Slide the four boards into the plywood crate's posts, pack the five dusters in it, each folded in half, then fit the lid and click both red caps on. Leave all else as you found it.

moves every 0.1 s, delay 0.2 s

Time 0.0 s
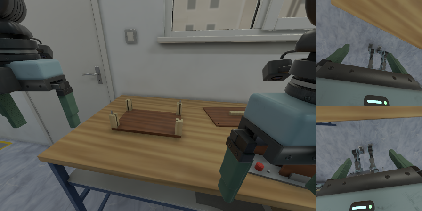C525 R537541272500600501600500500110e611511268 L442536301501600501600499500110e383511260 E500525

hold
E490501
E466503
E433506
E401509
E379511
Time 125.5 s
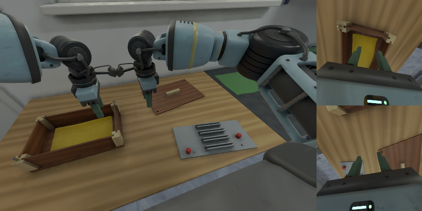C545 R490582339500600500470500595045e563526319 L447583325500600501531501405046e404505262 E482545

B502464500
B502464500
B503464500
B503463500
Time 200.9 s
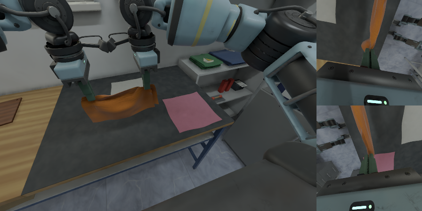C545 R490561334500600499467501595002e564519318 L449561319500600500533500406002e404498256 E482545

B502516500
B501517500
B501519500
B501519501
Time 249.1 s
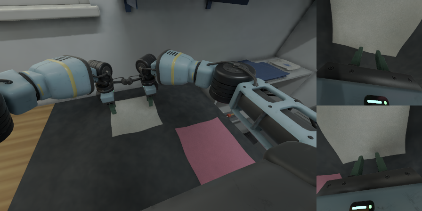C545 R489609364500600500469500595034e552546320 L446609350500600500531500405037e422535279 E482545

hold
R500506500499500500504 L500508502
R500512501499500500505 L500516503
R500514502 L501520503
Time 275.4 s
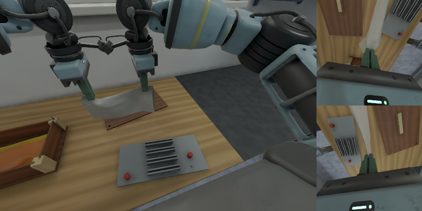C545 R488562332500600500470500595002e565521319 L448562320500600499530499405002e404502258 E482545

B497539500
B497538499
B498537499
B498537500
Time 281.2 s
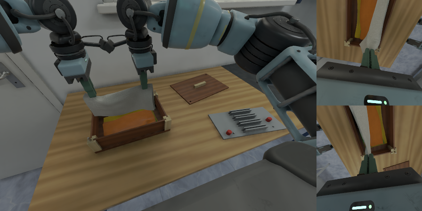C545 R488563338500600500469500595002e561522318 L447563325501600499531499405002e405504261 E482545

R497504519500499500500 L497505518
R497505518 L497509515500499501500
R496507517 L497513512
R497512512 L498516508
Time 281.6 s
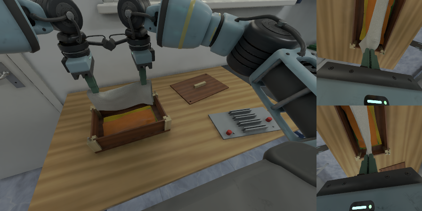C545 R486564346500600500468501595002e557523318 L446565334501600500532500405002e409507265 E482545

R498517507 L499518505
R499519504 L499519504
R499520504 L498518505
R498518507 L496515509
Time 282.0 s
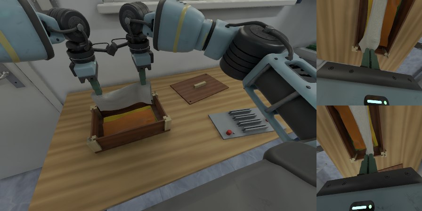C545 R485569352500600500468500595002e554526319 L445572337500600500533500405002e411512268 E482545

R496515511500499501500 L495513513
R495513514 L495512515
R495512515 L495512514
R495513514 L496513511
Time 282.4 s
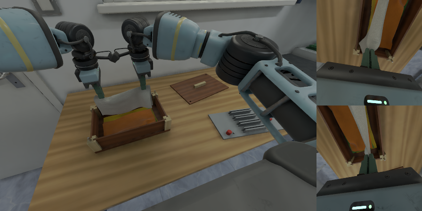C545 R484577355500600500467500595002e552530319 L444578341500600500533500405002e412516271 E482545

R496514511 L498516506
R499514502 L501514497
R502514492 L504511489
R505511485 L505508485
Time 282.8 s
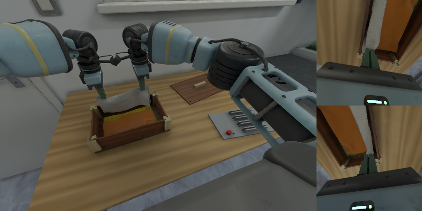C545 R482583361500600500467500594002e547533319 L442585346500600500533500405002e416522274 E482545

R507508483 L506507483
R507508483 L506508484
R506509483 L506510484
R506510483 L505510484
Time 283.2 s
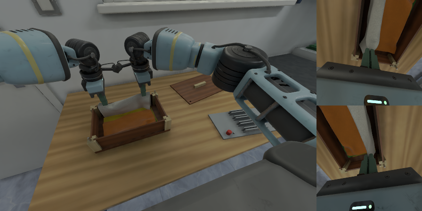C545 R484588356500600500467500594002e553536320 L444589340500600500533500405002e411521272 E482545

R506511483 L505510485
R505511484 L505511485
R505512485 L505512486e495497496
R505513486 L505512486
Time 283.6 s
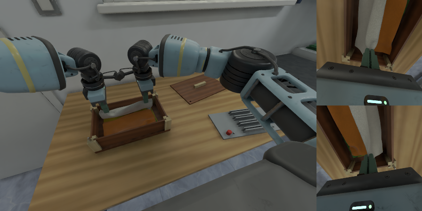C545 R486592348500600500467500594002e559537321 L447593333500600500533500405002e407520269 E482545

R505513486 L505513487
R505514486 L505515487
R505513486 L504513487
R505514487 L505513487
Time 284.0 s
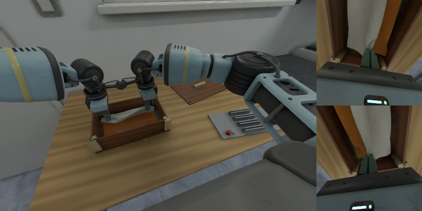C545 R488599342500600500467500594002e563540321 L449599327500600500533500405002e405520268 E482545

R505515487 L505514487
R504514489 L504513489
R503511490 L503511491
R502508492 L502508493
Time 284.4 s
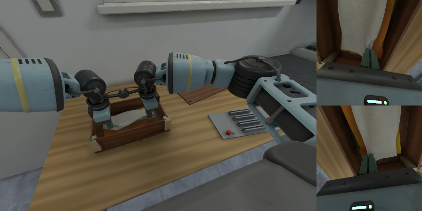C545 R490605336499600500467500594002e566543321 L451605321500600500533500405002e403521268 E482545

R502506495500500499500 L501506495
L501503498
R500501499
L500500500
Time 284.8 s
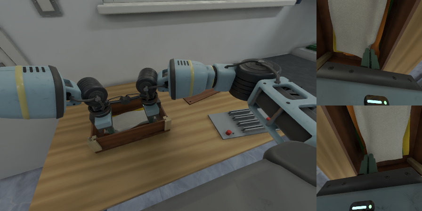C545 R492609333500600500467500594002e568545321 L452609318500600500533500405002e403522268 E482545

hold
R500500500500500500522 L500500500501500500522
hold
L500500500500500500500
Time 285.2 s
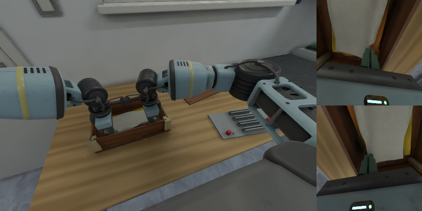C545 R492609332500600500467500594003e568545321 L452609318500600500533500405003e403522268 E482545

hold
hold
hold
R500494500 L500494500
R500487500 L500487500
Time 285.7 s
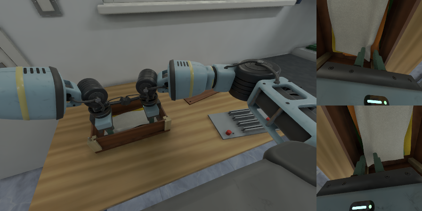C545 R492609332500600500467500594024e568545321 L452609318500600500533500406024e402522268 E482545

R500481500 L500480500
R500479500 L500476499
R500475501 L500473500
R500474501500500500504e500485500 L499473501500500500506
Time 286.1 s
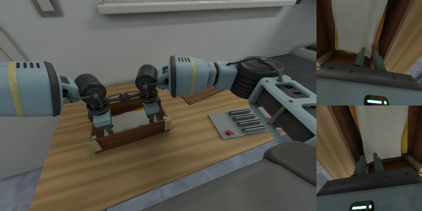C545 R492604332500600500467500594024e568543321 L452604318500600500533500405024e402519267 E482545

R499474502e499484499 L497473503e501486494
R498475504499501500512e497486499 L493474505500501500511
R495477508 L491477509
R495484508500501500505 L489486509499501500504
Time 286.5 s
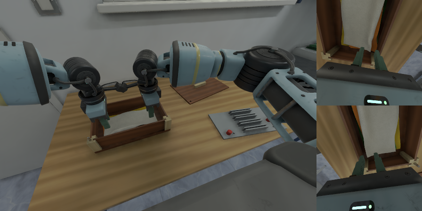C545 R492592332500600500467500594028e568536321 L451592318500600500533500405030e401513264 E482545

R495487508 L491489508
R497491506500501500500 L494492505
L497496503
R500499501
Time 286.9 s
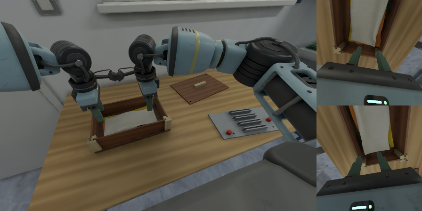C545 R490584336500600500469500595045e566532320 L447584322500600500531500405045e401511262 E482545

hold
hold
hold
B500499500
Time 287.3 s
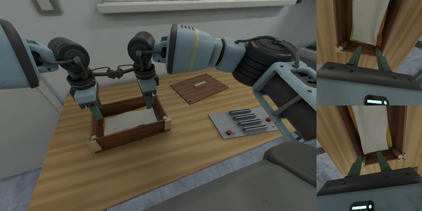C545 R489583337500600500469500595045e565532320 L446583323500600500531500405045e401511262 E482545

B500497500
B500496500
B499494500
B499492500
B499490500
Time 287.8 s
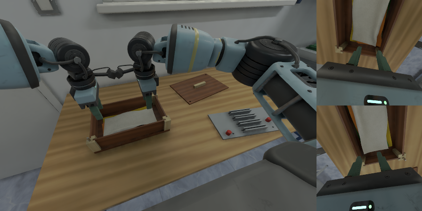C545 R489583337500600500469500595045e565532320 L446583323500600500531500405045e401511262 E482545

B500489500
B500487500
B499485501
B499484501
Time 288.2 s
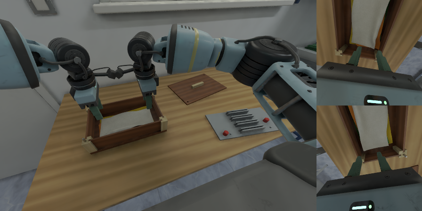C545 R489583337500600500469500595045e565532320 L446583323500600500531500405045e401511262 E482545

B499482500
B499480500
B498479500
B498478500
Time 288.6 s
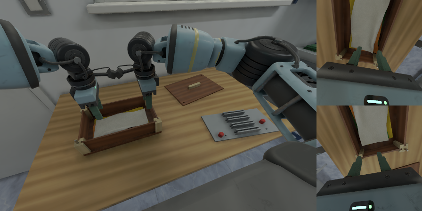C545 R489583337500600500469500595045e565532320 L446583323500600500531500405045e401511262 E482545

B498476500
B499475501
B499473501
B498472500
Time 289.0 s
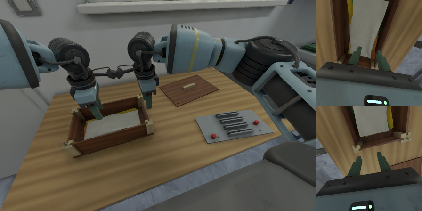C545 R489583337500600500469500595045e565532320 L446583323500600500531500405045e401511262 E482545

B498471500
B498470501
B498468501
B498467500
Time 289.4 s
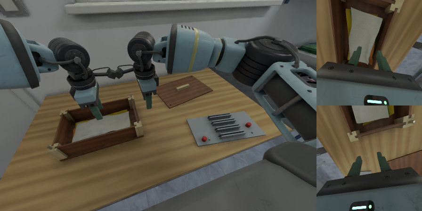C545 R489583337500600500469500595045e565532320 L446583323500600500531500405045e401511262 E482545

B498466500
B498465501
B498464501
B498464500
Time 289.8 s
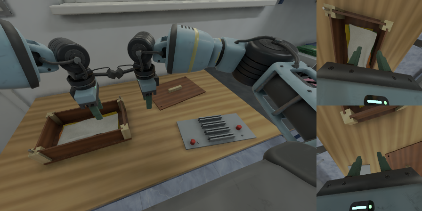C545 R489583337500600500469500595045e565532320 L446583322500600500531500405045e401511262 E482545

B498463500
B497463501
B497462501
B498461501
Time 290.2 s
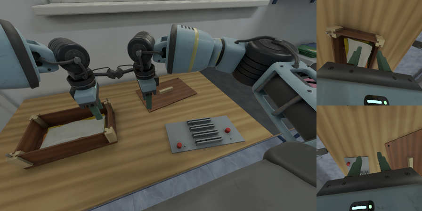C545 R489583337500600500469500595045e565532320 L446583323500600500531500405045e401511262 E482545

B498460500
B497460500
B497460501
B498460501
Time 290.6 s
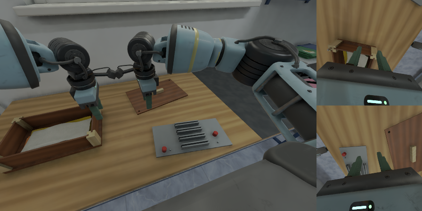C545 R489583337500600500469500595045e565532320 L446583323500600500531500405045e401511262 E482545

B498460501
B497460500
B497460500
B498459501
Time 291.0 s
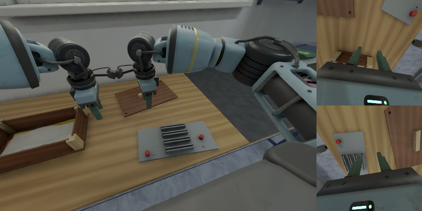C545 R489583337500600500469500595045e565532320 L446583323500600500531500405045e401511262 E482545

B498459501
B497460501
B497461500
B498461500
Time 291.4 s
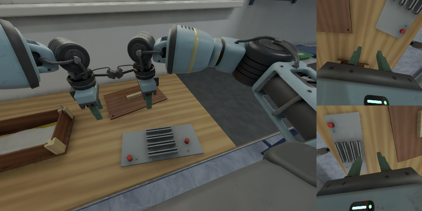C545 R489583337500600500469500595045e565532320 L446583323500600500531500405045e401511262 E482545

B498461501
B498461501
B497462501
B497463500
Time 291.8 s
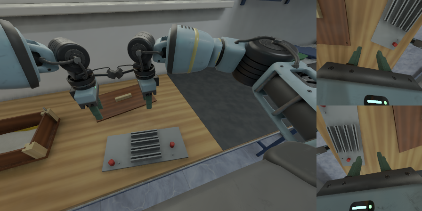C545 R489583337500600500469500595045e565532320 L446583323500600500531500405045e401511262 E482545

B498464500
B498465501
B498466501
B498467501
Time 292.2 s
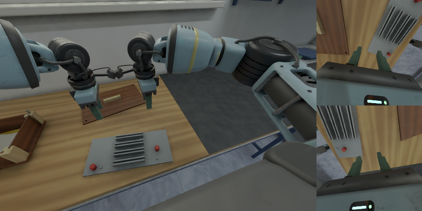C545 R489583337500600500469500595045e565532321 L446583323500600500531500405045e401511262 E482545

B498467500
B498468500
B498470500
B498471501
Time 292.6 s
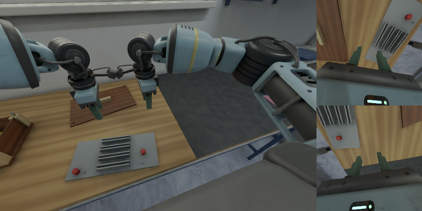C545 R489583337500600500469500595045e565532320 L446583323500600500531500405045e401511262 E482545

B498472501
B498474500
B499475500
B499476500
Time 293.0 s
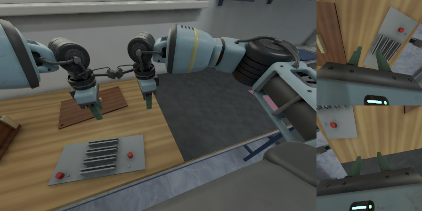C545 R489583337500600500469500595045e565532320 L446583323500600500531500405045e401511262 E482545

B499478501
B498480501
B498481500
B499482500
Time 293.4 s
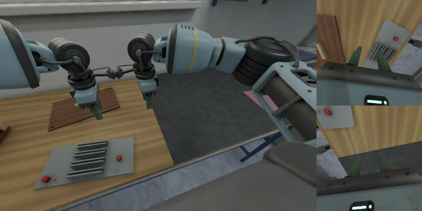C545 R489583337500600500469500595045e565532320 L446583322500600500531500405045e401511262 E482545

B499484500
B499486500
B499488500
B500489500
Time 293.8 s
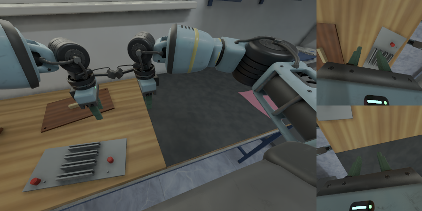C545 R489583337500600500469500595045e565532320 L446583322500600500531500405045e401511262 E482545

B500491500
B500493500
B499494501
B499496501
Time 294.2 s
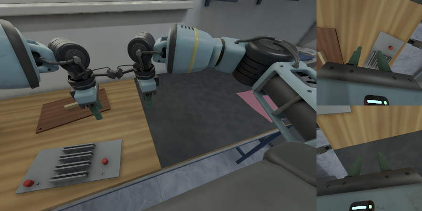C545 R489583337500600500469500595045e565532320 L446583323500600500531500405045e401511262 E482545

B500498500
hold
B500498500
B500497500
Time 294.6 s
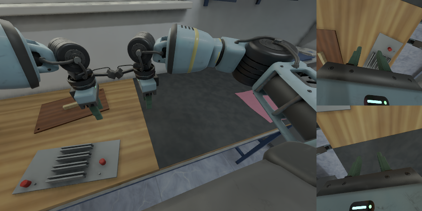C545 R489583337500600500469500595045e565532320 L446583323500600500531500405045e401511262 E482545

B500495500
B499493500
B499491500
B499489500
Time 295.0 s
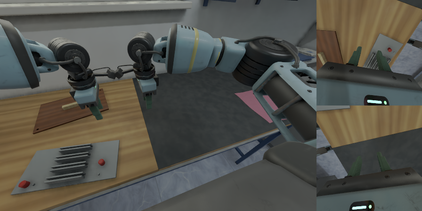C545 R489583337500600500469500595045e565532320 L446583323500600500531500405045e401511262 E482545

B499488500
B499486500
B499484500
B499483500
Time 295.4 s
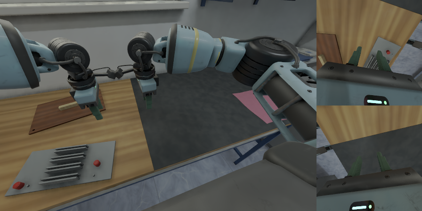C545 R489583337500600500469500595045e565532320 L446583323500600500531500405045e401511262 E482545

B499481500
B499480500
B499478500
B499477500
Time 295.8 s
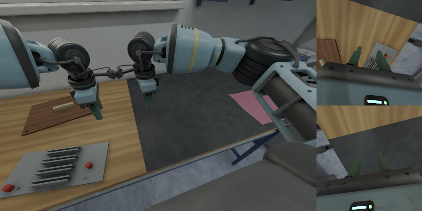C545 R489583337500600500469500595045e565532320 L446583323500600500531500405045e401511262 E482545

B498475500
B498474500
B498473500
B498471500
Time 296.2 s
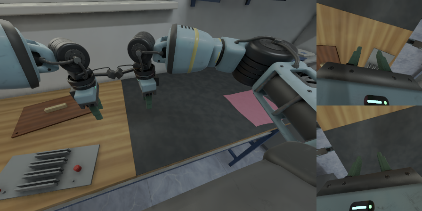C545 R489583337500600500469500595045e565532320 L446583322500600500531500405045e401511262 E482545

B498470500
B498469499
B498468499
B498466500
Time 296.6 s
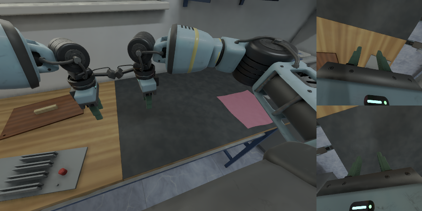C545 R489583337500600500469500595045e565532320 L446583323500600500531500405045e401511262 E482545

B498466500
B498465500
B498464500
B497463500
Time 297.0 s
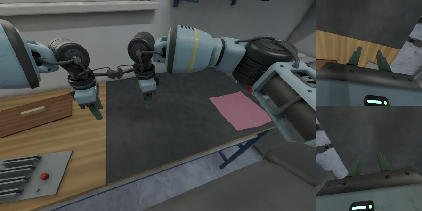C545 R489583337500600500469500595045e565532320 L446583323500600500531500405045e401511262 E482545

B497462500
B498462500
B498461500
B497461500
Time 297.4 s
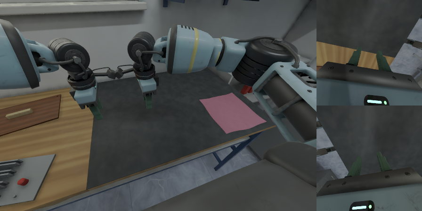C545 R489583337500600500469500595045e565532320 L446583323500600500531500405045e401511262 E482545

B497460500
B498460500
B498459500
B497459500
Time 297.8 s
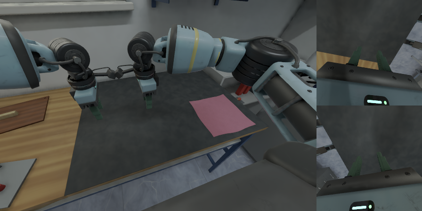C545 R489583337500600500469500595045e565532320 L446583323500600500531500405045e401511262 E482545

B497459500
B497460500
B497460500
B498460500
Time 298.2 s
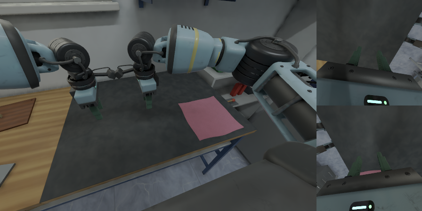C545 R489583337500600500469500595045e565532320 L446583322500600500531500405045e401511262 E482545

B498460499
B497461499
B497461500
B498461500
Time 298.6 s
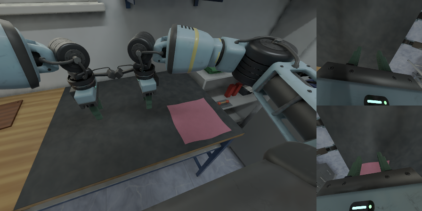C545 R489583337500600500469500595045e565532320 L446583322500600500531500405045e401511262 E482545

B498461500
B498462500
B497463500
B497465500
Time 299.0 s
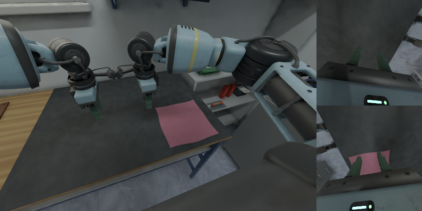C545 R489583337500600500469500595045e565532320 L446583323500600500531500405045e401511262 E482545

B498465500
B498466500
B498467500
B498468500
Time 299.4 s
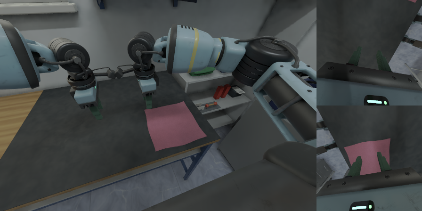C545 R489583337500600500469500595045e565532321 L446583323500600500531500405045e401511262 E482545

B498469500
B498470500
B498471500
B498472500
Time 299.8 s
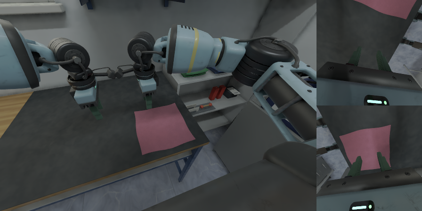C545 R489583337500600500469500595045e565532320 L446583323500600500531500405045e401511262 E482545

B498474500
B499476500
B499477500
B499478500
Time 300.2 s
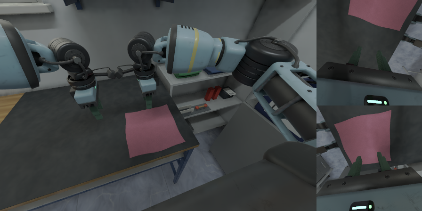C545 R489583337500600500469500595045e565532320 L446583322500600500531500405045e401511262 E482545

B498480500
B498482500
B499483500
B499484500
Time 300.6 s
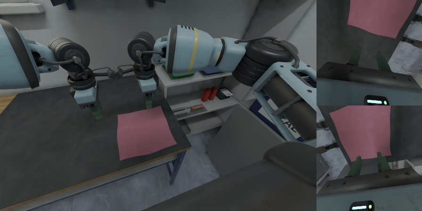C545 R489583337500600500469500595045e565532320 L446583322500600500531500405045e401511262 E482545

B499486500
B499488500
B500490500
B500492500
